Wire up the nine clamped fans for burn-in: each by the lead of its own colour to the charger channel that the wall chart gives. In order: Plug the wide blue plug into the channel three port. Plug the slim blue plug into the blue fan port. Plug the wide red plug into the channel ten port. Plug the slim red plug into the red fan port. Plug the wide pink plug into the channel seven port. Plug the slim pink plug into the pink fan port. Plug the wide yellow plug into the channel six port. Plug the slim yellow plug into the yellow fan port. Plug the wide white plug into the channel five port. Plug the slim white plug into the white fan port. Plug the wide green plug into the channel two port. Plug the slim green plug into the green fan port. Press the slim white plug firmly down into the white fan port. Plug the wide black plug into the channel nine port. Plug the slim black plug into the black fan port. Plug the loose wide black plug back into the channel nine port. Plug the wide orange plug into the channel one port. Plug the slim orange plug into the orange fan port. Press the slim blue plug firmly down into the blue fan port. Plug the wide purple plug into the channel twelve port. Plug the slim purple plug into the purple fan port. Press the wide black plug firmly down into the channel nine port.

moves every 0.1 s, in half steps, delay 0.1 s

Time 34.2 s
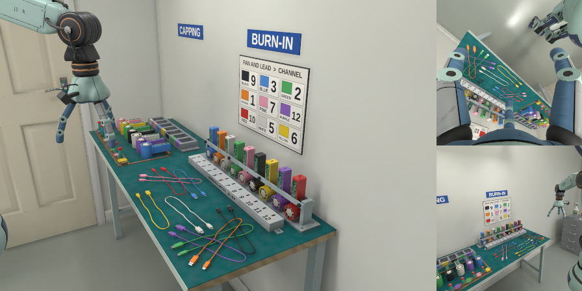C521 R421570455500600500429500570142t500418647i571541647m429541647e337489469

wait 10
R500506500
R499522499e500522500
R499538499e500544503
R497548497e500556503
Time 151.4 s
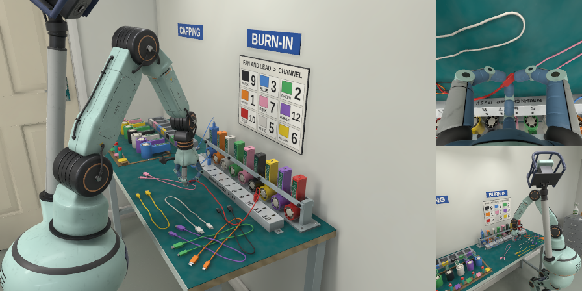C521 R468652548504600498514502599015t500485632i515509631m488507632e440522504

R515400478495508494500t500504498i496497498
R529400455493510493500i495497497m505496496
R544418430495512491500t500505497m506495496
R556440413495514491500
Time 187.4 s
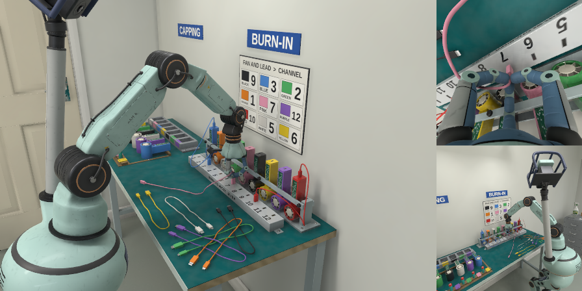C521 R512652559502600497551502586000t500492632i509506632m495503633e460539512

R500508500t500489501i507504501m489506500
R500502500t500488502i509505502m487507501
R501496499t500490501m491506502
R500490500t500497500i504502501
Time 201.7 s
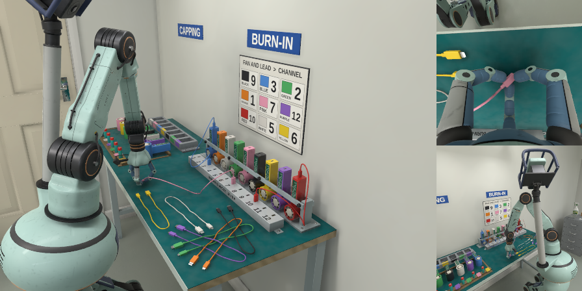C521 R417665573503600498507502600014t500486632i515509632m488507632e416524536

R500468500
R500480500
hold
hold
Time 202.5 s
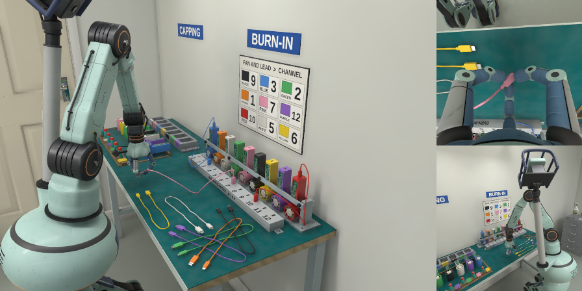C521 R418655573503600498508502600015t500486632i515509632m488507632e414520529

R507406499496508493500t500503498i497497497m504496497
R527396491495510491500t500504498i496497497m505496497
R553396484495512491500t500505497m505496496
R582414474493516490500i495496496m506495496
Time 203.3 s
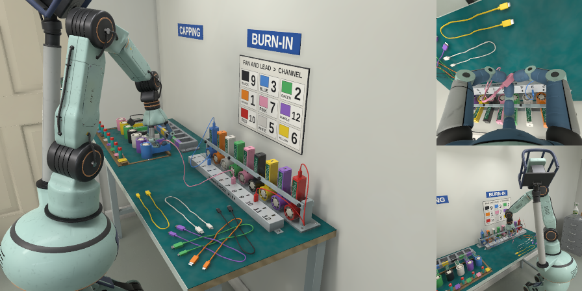C521 R444620564515598490527506596014t500486632i515508631m488506632e410510504

R623466468494518484500
R625472483492518483500
R630480497494518481500
R631490515495516483500
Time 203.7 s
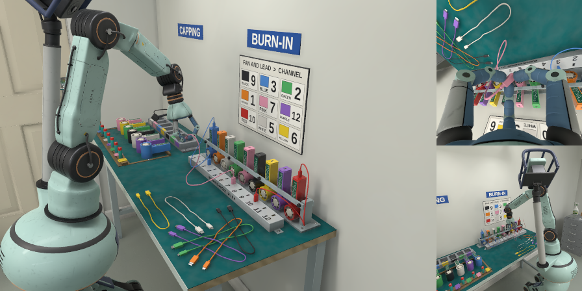C521 R470613559523596483541506591014t500486632i515508631m488506632e413511504

R631496527496516484500
R630500535496514484500
R627504535496512484500
R627508538498510486500
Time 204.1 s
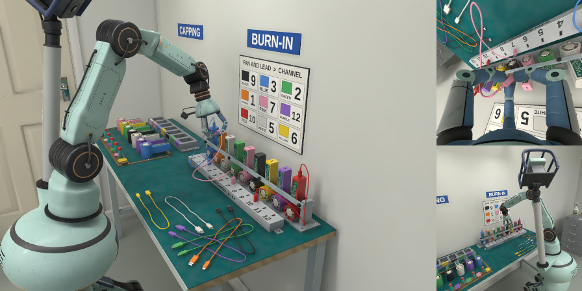C521 R498612564530593478551504586014t500486632i515508631m488506632e425518516

R626516536499510487500m504495496
R606530533
R581544526500502494500
R550548516
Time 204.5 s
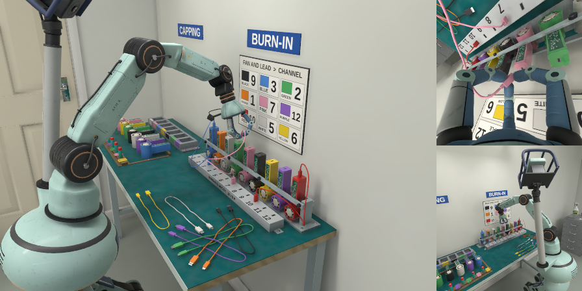C521 R522616571534591475557502582014t500486632i515508631m488506632e440531528

R528544510
R513526505t500504498i497497497m503496498
Rt500503498i498498498m502497499
R500502500
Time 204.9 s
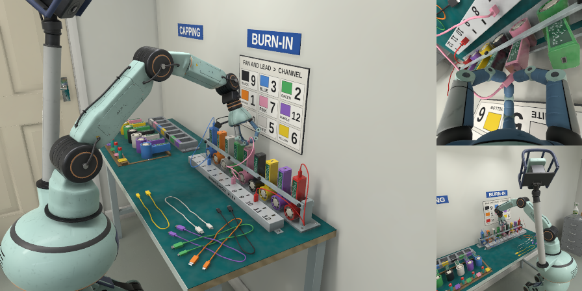C521 R528623573535590475557501582014t500486632i515508631m488506632e446538532

hold
hold
hold
hold
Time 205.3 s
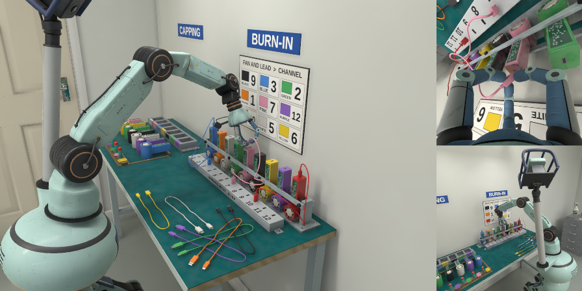C521 R528623573535590475557501582014t500485632i515508631m488506632e446538532

hold
hold
hold
hold
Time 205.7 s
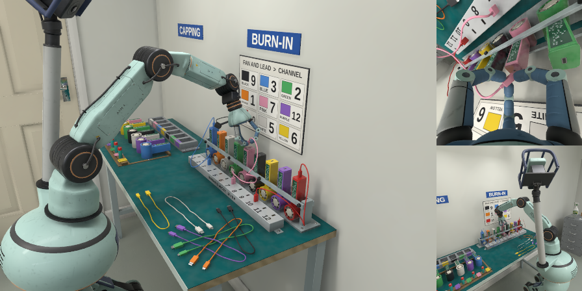C521 R528623573535590475557501582014t500485632i515508631m488506632e446538532

hold
hold
hold
hold
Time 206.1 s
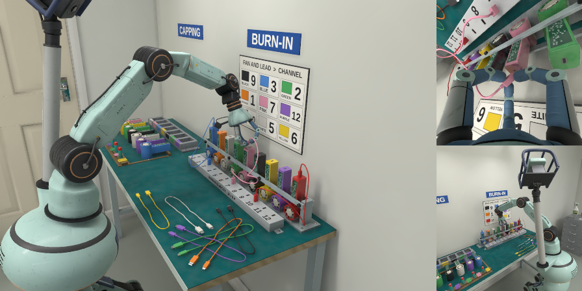C521 R528623573535590475557501582014t500485632i515508631m488506632e446538532

hold
R509508498503498503500
R517514495505496506500
R514514495
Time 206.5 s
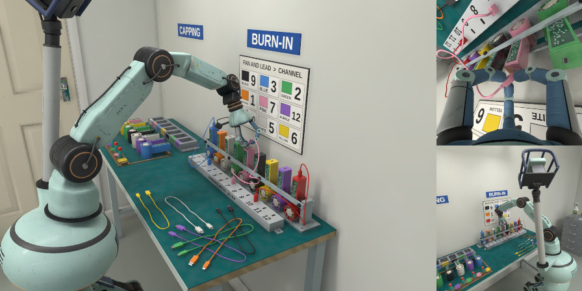C521 R529624573534591476556500583014t500485632i515508631m488506632e446539532

R506510497501498501500
R500506497498500504500i499498499m503496497
R499504499497500508500
R499502501495498515500
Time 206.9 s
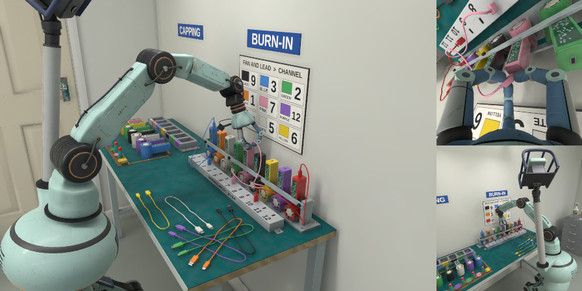C521 R530626572532592477555502583015t500485632i515508630m487506632e448540532

R498500504498498521500t500504498i498497499m505497497
R498498510500498524500t500505497i497497498m506496496
R498496513503500521500
R498496513505500517500i496500498
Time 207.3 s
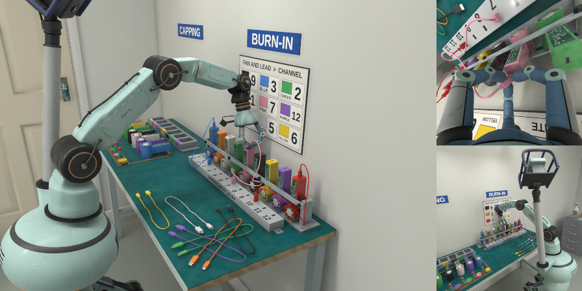C521 R529625573519595477553510584014t500486632i514506630m487506632e452546534

R497498511508500514500m507496496
R495498510511500512500
R495498510512500508500
hold
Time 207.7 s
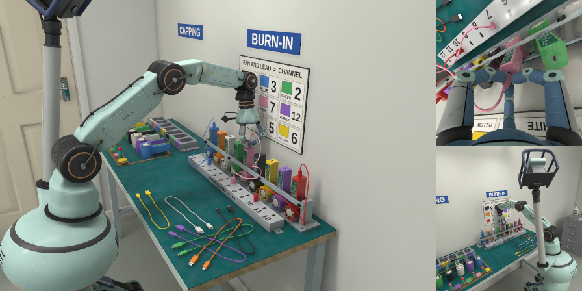C521 R528625576508598483552510585011t500486632i511506629m488507632e455549534

Rt500502499i502501501m504495496
Rt500501499i503501502m503496497
Rt500502499i502501501m505496496
hold
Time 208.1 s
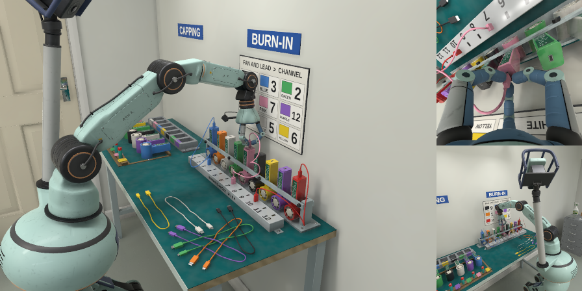C521 R528624576507599485552509585013t500486632i512507629m487507632e455549533

Rm505497497
Rm505496496
R501502501500498500500t500503498i499499499
R501504501500494500500i499500500
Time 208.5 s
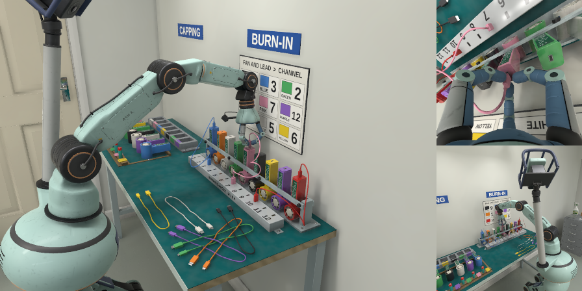C521 R528624576507599485552509585013t500485632i513507630m487507632e455549533

R500504500500490500500i499499500m506495496
R497504500500496500500t500504498i498499499m507495495
R497506500500506500500t500505497i497498498m507494494
R497506500500512500500t500506497i496498498m508493494
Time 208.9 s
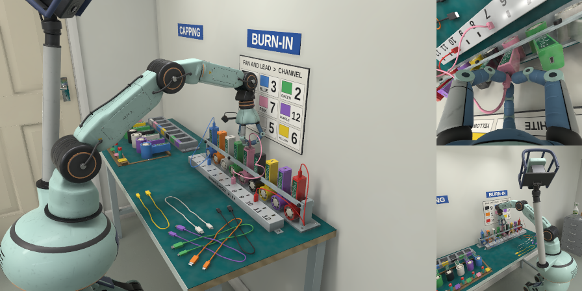C521 R528625576508599486549509587012t500485632i511506629m488507632e455548533

R497506500499514501500t500507497i496498498m509492494
R499508501499506501500t500508496i497498497m510492492
R500508503501494501500t500507496i498499498
hold
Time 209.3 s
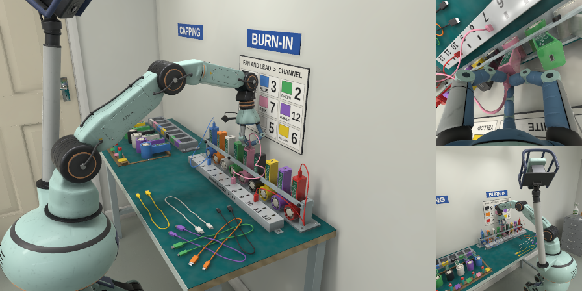C521 R528625576507599485554509584008t500486632i507504626m488507631e456549533

hold
hold
hold
hold
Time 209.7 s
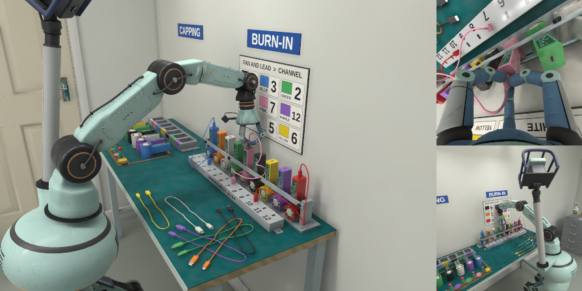C521 R528625576507599485552509585008t500486632i507504626m488507631e455549533

hold
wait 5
R500508503500496500500t500511493i495497496m514488488
R500510503500492500500t500513492i493496494m517487486
R500512503t500514492i491495494m518486485
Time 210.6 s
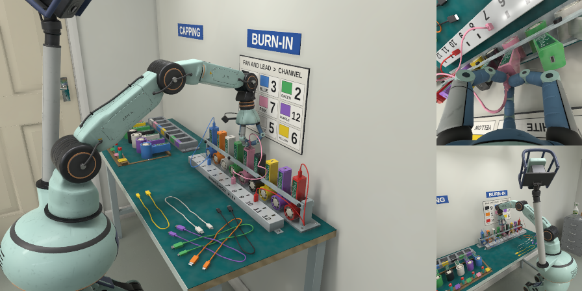C521 R528625576508599486550509586008t500486632i506504625m488507631e455549533

R498512504i492495494
R497514503499506501500t500515491
R496514504499512501500
hold
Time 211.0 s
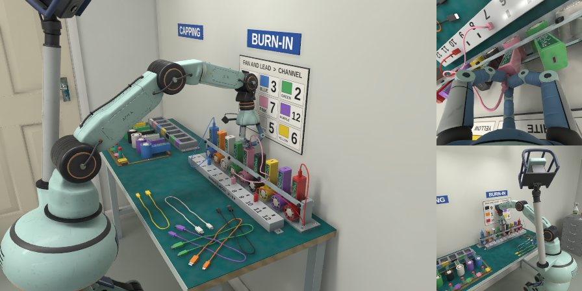C521 R528626575508599485552509585006t500486633i505502624m487506632e455549533

R497512506501498501500t500515490i494497497m519488484
hold
R497508506t500512492i496498498m515491489
Rt500504498i499499500m506496497
